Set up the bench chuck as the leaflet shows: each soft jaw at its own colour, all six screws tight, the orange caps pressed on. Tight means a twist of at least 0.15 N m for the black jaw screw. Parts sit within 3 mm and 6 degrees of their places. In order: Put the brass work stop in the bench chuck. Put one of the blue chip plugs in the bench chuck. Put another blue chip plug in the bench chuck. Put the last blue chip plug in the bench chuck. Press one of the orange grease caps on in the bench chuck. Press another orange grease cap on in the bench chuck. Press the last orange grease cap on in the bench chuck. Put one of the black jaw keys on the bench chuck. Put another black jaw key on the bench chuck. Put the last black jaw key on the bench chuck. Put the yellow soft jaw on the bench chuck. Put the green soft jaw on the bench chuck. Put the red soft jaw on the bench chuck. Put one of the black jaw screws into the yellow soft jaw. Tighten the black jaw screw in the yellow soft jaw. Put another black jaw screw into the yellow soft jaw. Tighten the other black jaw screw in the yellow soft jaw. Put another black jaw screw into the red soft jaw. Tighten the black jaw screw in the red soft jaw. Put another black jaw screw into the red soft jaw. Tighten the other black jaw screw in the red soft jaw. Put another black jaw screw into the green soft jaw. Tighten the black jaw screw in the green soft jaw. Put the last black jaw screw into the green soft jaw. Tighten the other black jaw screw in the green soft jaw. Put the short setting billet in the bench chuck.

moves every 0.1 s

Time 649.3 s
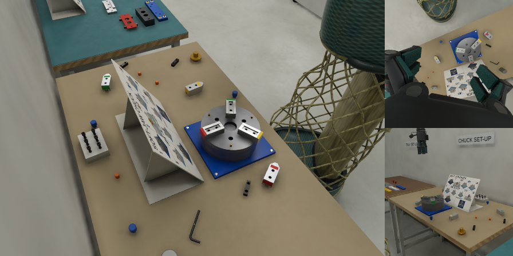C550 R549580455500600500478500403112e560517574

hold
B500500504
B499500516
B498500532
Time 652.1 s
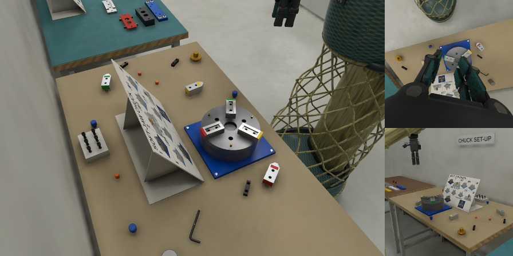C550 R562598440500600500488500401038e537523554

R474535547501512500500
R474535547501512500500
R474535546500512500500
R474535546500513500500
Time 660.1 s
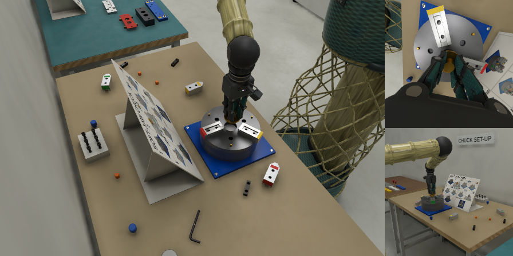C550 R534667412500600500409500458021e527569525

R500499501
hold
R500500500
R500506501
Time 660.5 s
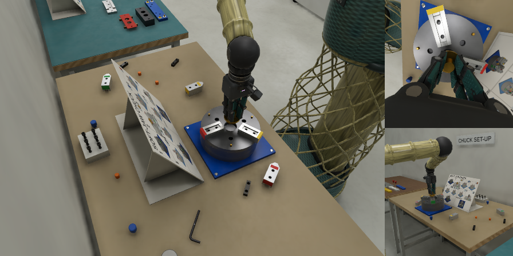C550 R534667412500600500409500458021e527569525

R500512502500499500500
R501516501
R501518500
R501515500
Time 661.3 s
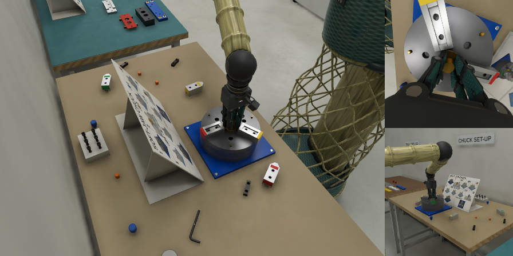C550 R534679412500600500410500457021e526576524

hold
hold
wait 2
R501499501
hold
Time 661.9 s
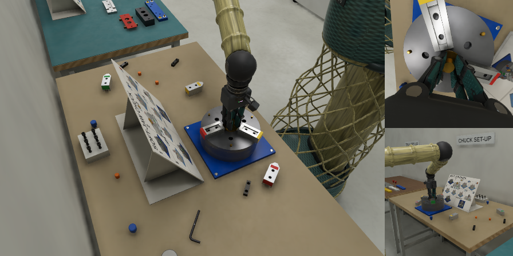C550 R534679413500600500410500457021e526576524

hold
hold
R500500500500500500514
R500500500500500500507
hold
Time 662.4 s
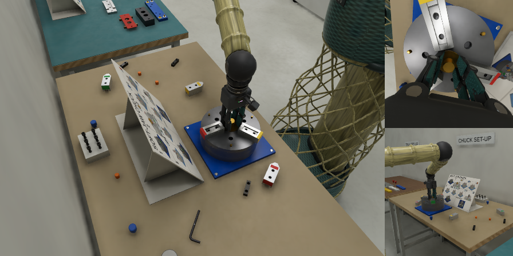C550 R534679413500600500410500457028e526576524

hold
hold
hold
R501492500
R501482502
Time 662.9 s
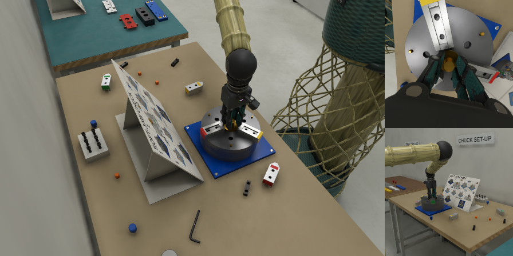C550 R534677413500600500410500457028e526575524

R501474510
R503471522
R505476540
R507485556
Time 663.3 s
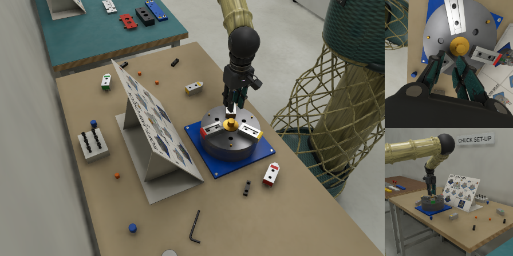C550 R536666426499600500410499457028e525566535

R508494564e496489560
R508499566e499493559
R509505566e502496558
R509510565e504499558
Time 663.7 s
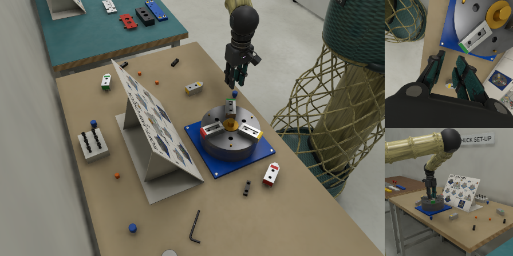C550 R540666455499600500410499457028e525562562

R508517563e506505555
R507526559e507510549
R506535545e505517534
R504538529e502522519
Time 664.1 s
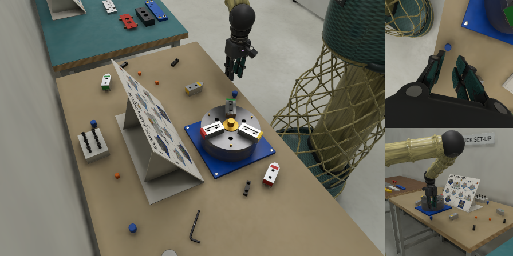C550 R543679477500600500410500457028e528566583

R502532514
R501522505
R501510501
R501503501
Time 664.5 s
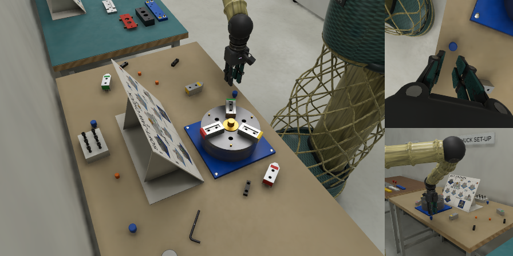C550 R543687480500600500410500457028e527572585

hold
hold
R501502497500500500506
R502505494
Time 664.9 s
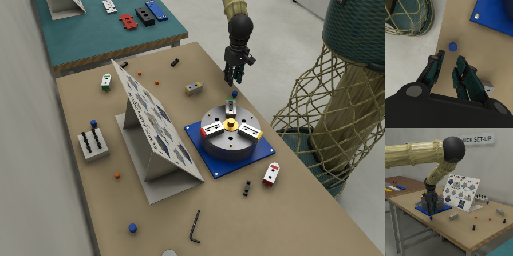C550 R543688479500600500410500457033e527573584

R503510491
R503515490
R503519493
R502519497
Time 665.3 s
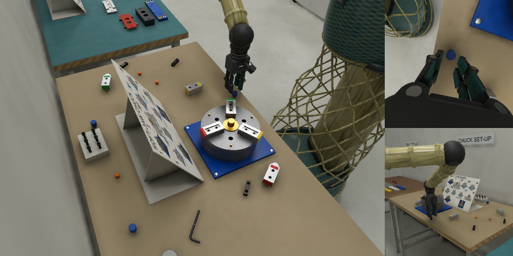C550 R544695476500600500410501457034e526577579

R500515499
R500510499
R501505500
hold
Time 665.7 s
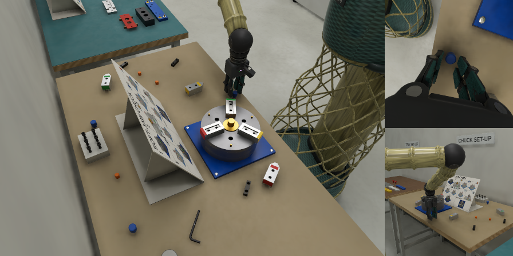C550 R544699476500600500410500457034e525580578

hold
hold
R500500499500500500466
hold
hold
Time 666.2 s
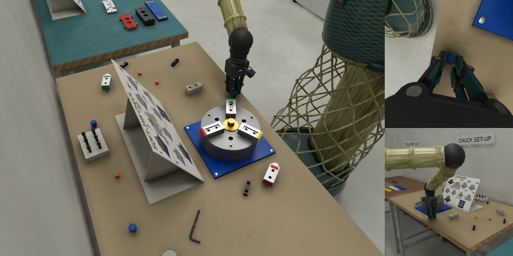C550 R544699476500600500410500457020e525580578

hold
hold
hold
R500492500
R500484500e501491505
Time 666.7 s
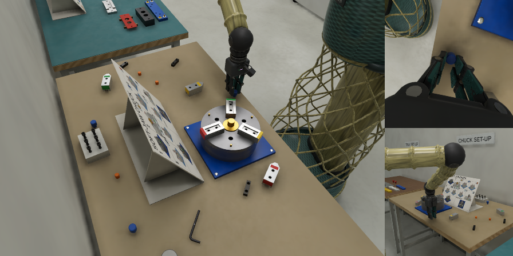C550 R544696476500600500410500457020e526579578

R499472497500499500500e501484506
R497461493500497500500e502477500
R492454482501495500500e500471494
R488453472501493500500e500473483
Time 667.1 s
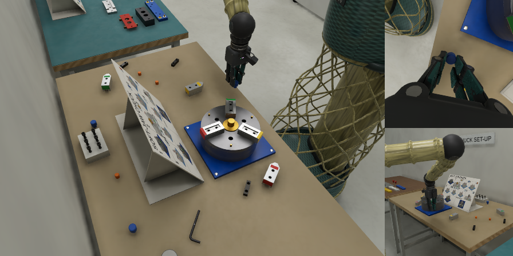C550 R542679471500600500412500452020e526570578

R482457461500492500500e498477473
R479467454500491500500e497486465
R477476448500491500500e497491457
R476484445500492500500e497500454
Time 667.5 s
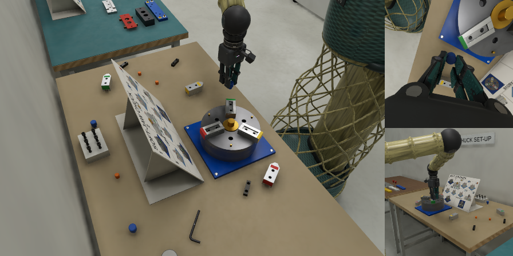C550 R532666450501600501419501441020e525562563

R474488444500492501500e498504453
R475494446499492501500
R479503453499492501500
R482510462499493501500
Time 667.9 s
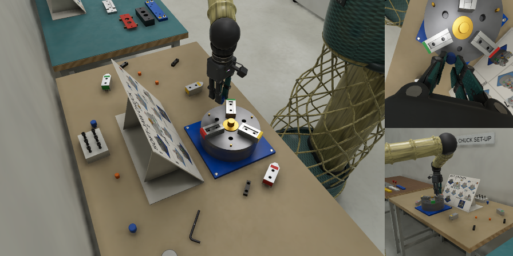C550 R522664428501600501427501431020e524566543

R489514476499495501500
R495514490499497501500
R499509498
hold
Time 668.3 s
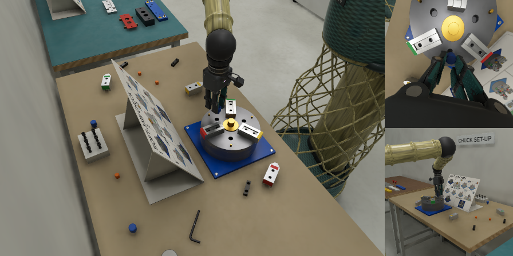C550 R520669423500600500430500429020e525570536

hold
hold
R500507500
R499514500
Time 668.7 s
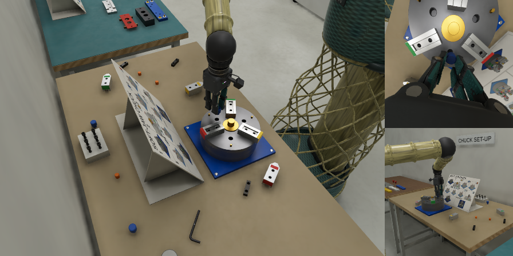C550 R520671423500600500430500429020e525571536

R500518500
R500519500
R500516500
R500511500
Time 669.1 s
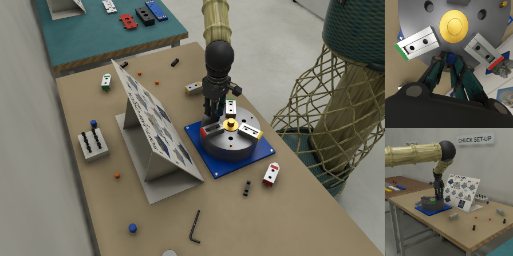C550 R519678423500600500430500429020e524575535

R500508500
R500510500
R500507499501500500500
hold
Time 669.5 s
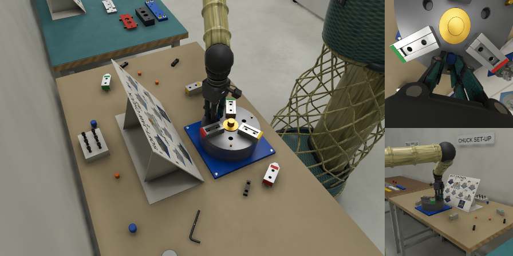C550 R519680423500600501430501429020e524577534

R500500500
hold
R500500500500500500514
hold
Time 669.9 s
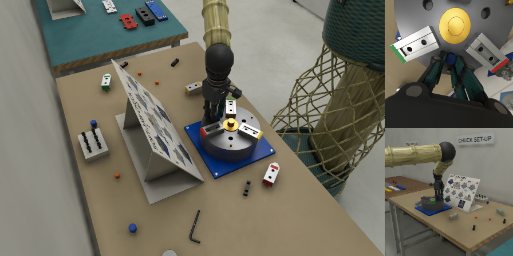C550 R519680423500600501430501429030e524577534

hold
hold
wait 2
R500493500
R501484500
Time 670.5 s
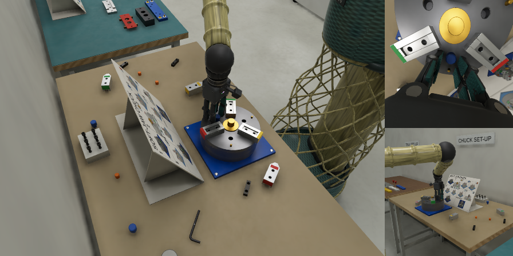C550 R519679423500600501430501429034e524576534

R503474503
R508468508
R517473517
R524483523
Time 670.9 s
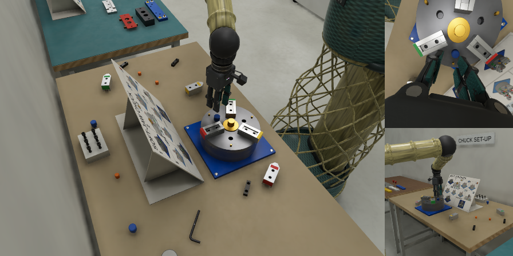C550 R523668427500600501430500429034e524568540

R521492521
R515497514
R507500506
R502501501
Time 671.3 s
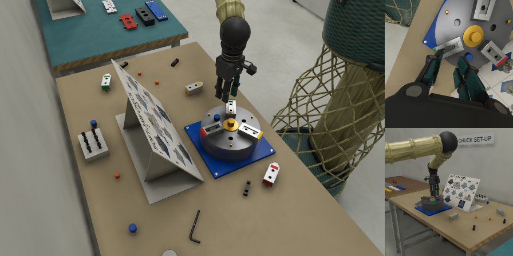C550 R530665434500600500430500429034e524564545

R501501500
hold
hold
B500500493
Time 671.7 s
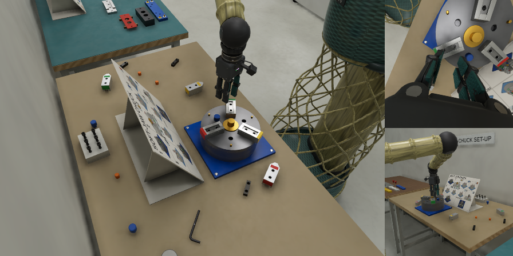C550 R530666434500600501430501429034e524564545

B500500480
B500500467
R500499503 B500500454
B500500444
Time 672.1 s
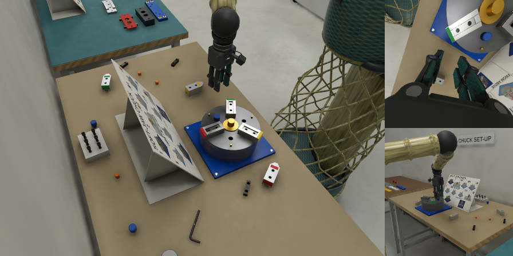C550 R523666452500600501422501438034e529564560

B500500436
R500500500 B500500430
B500500426
B500500427
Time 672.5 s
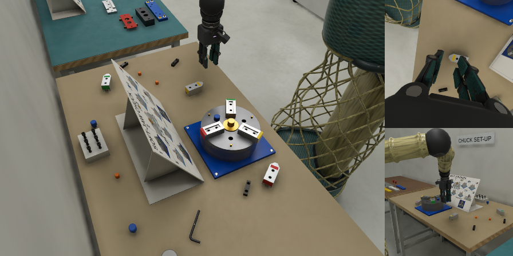C550 R516666487500600501410501456034e545564590

B500500430
B500500436
B500500445
B500500455
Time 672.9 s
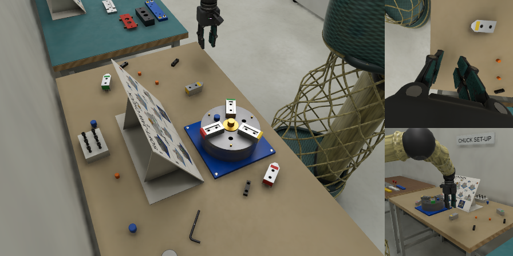C550 R517665517500600500404500473034e565565615

R500500499 B500500467
R500500498 B500500481
B502500494
B509500500
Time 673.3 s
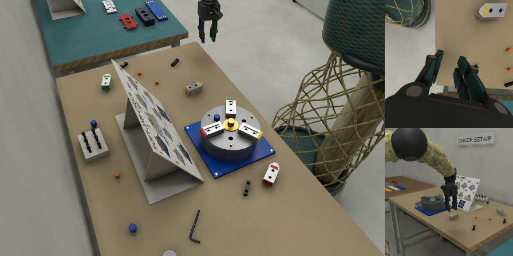C550 R517665525500600500403500478034e573565622

R499500499 B519500501
B529500500
B539500500
B547500501
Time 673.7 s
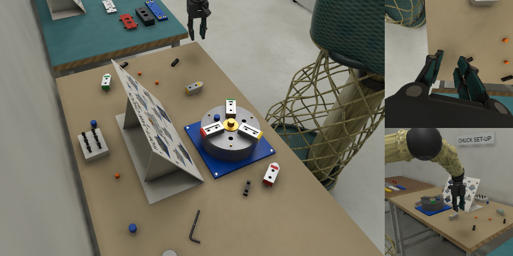C550 R504665530500600501403500478034e561564627

B551500501
B555500500
B555500500
B553500500
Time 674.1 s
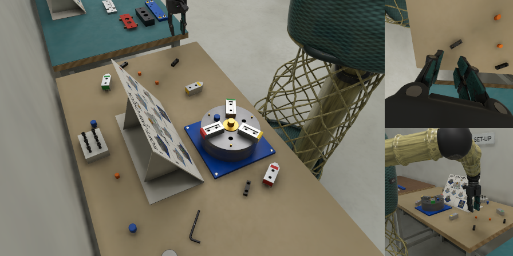C550 R482666540500600501403501478034e540564636

B548500500
B542500500
B533500500
B523500500
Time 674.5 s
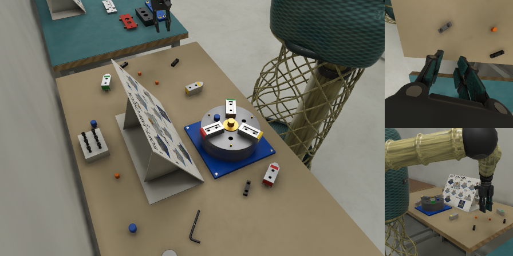C550 R466666547501600500403501478034e523564643

B512500500
B503500502
B500500507
B499500514
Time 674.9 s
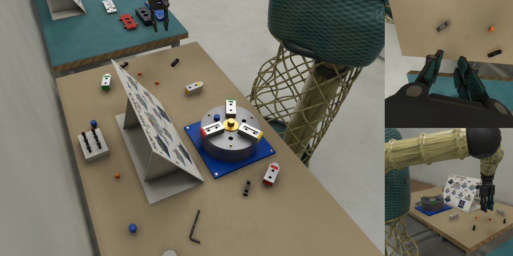C550 R465665545500600501403500476034e519564644

B499500520
R499501499 B499500526
B500500532
B500500538
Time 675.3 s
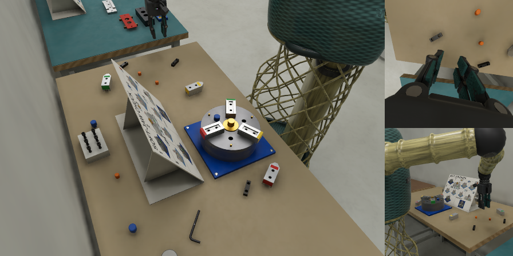C550 R464665531500600501405500468034e510564635

R500500499 B499500544
B500500549
R500500498 B500500554
B500500558
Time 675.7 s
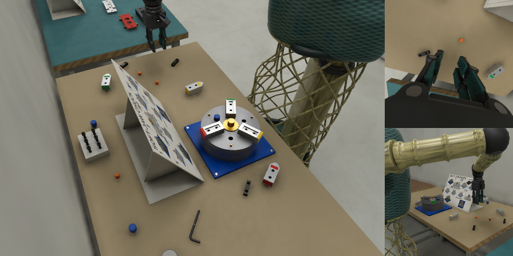C550 R464666505500600501411501453034e495564616

B500500563
B500500567
B500500571
B500500574
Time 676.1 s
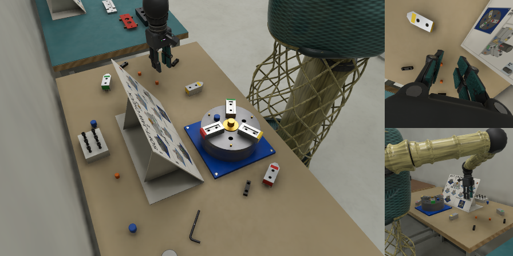C550 R472666471500600501423501436034e479565587

R501500499500499500500 B500500577
B500500579
B500500581
B500500582
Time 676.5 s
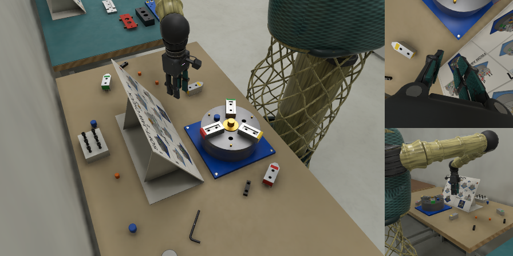C550 R490666435500600501442501419034e468565550

B500500583
B500500584
B500500584
B500500584
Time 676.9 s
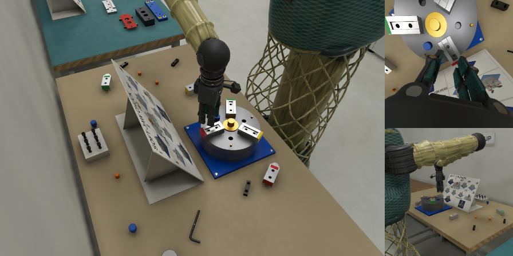C550 R517666403500600501465501406034e467565508

B500500582
B500500581
B500500578
B500500576
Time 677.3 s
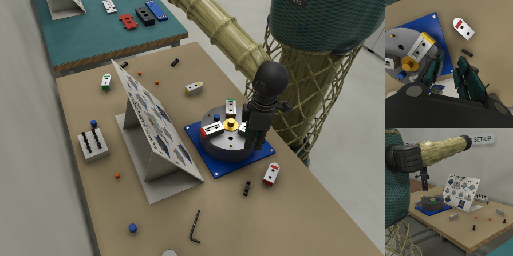C550 R550666380500600501488501401034e476565469

B500500574
B500500570
B500500566
B500500562
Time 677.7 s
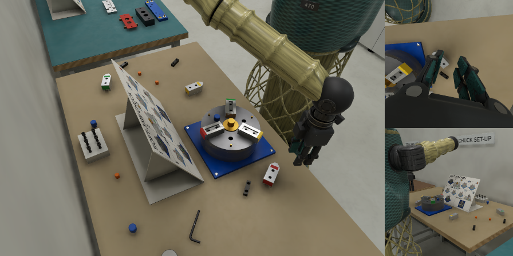C550 R582666367499600501510501400034e491565438

R499499501 B500500558
B500500552
B500500547
B500500543
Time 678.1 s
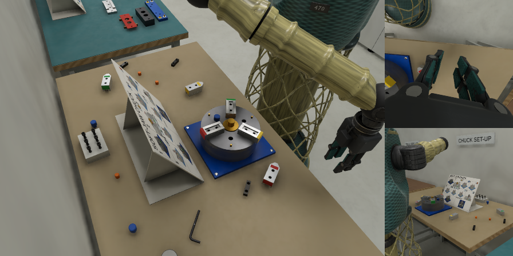C550 R607665362499600501525501403034e507564417

B500500537
R500500500 B500500531
B500500525
B500500518
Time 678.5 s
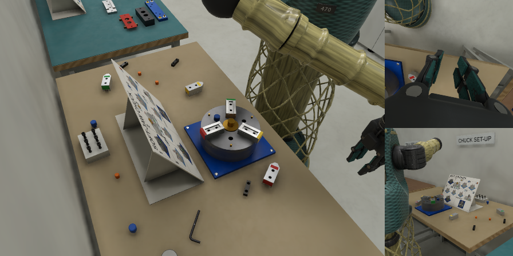C550 R622666361499600501534501406034e518564405

R498500500500501500500 B500500512
hold
hold
hold
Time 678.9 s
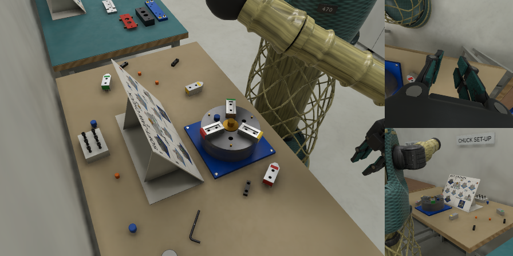C550 R624666361499600501534501406034e520564403

hold
hold
R498493499500501500500
R492486498500503500500
R478484494500505500500
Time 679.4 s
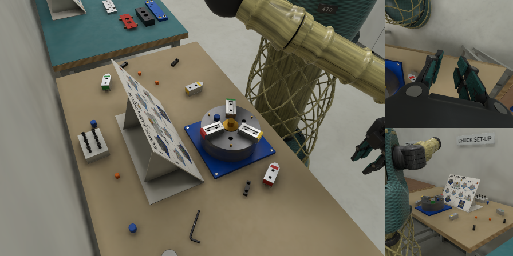C550 R622663360499600501532501405034e519563404

R463486489500507500500
R450493484500508500500
R442501482500509500500
R440506481500509500500
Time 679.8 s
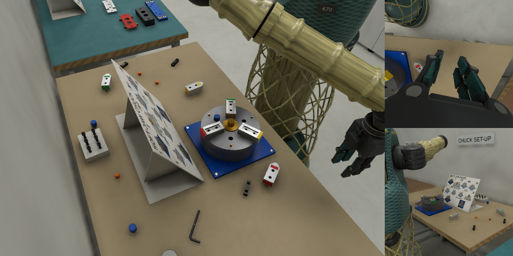C550 R601660354500600500521500402034e505560412

R440508481500509500500
R440510482500510500500
R440510482500510500500e471509519
R440510482500509501500e473509519
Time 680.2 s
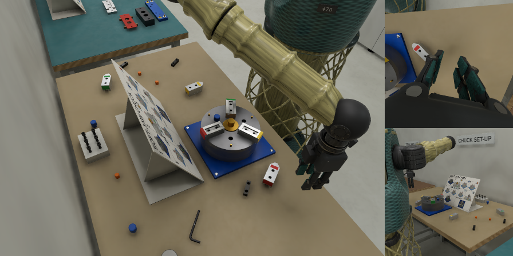C550 R575664346500600501506501400034e490563420

R440509482500509501500e476508518
R440509482499509500500e478507517
R440510483499510500500e479508517
R439510484500510501500e481511516
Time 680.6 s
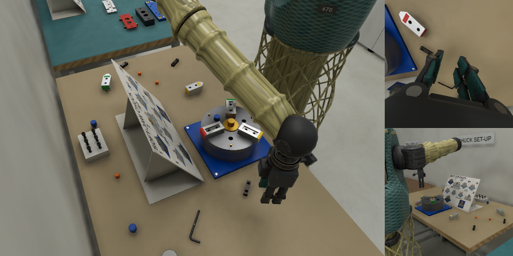C550 R548668339500600500492501400034e480567428

R439510485500509501500e483511515
R439510486499509500500e484508515
R439510488499509500500e486509513
R439509490500509501500
